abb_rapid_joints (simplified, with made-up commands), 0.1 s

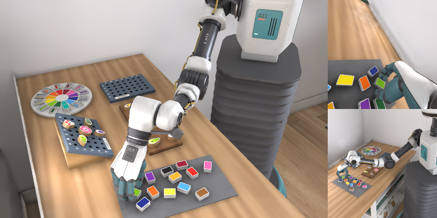R joints 50 6 65 0 -72 6, 685 -297 23, 0 0 -100, 99 -15 0, 33, tips 15 23 124, 24 71 125, 6 71 125, -10 40 66, -21 39 59. Torso joints 274. Base. Camera 1206 -78 703, -78 -21 -58, -26 96 1
MoveAbsJ [49.6,6.0,64.5,0.4,-72.0,6.0], v10, fine, tool0;
g_MoveTo 32.9;
Set_thumb [14.7,22.9,124.2];
Set_index [24.0,70.7,125.2];
Set_middle [5.9,70.9,125.4];
Set_ring [-9.7,40.2,65.7];
Set_little [-21.0,39.4,59.3];
Set_torso [274.3];
Set_base [0.0,0.0,0.0];

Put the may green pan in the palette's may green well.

g_MoveTo 27.4;
Set_thumb [14.7,27.9,124.2];
Set_index [24.0,66.7,125.2];
Set_middle [5.9,65.9,125.4];
Set_ring [-9.8,40.2,65.4];
Set_little [-20.7,39.4,59.3];
Set_base [-0.1,0.1,0.0];
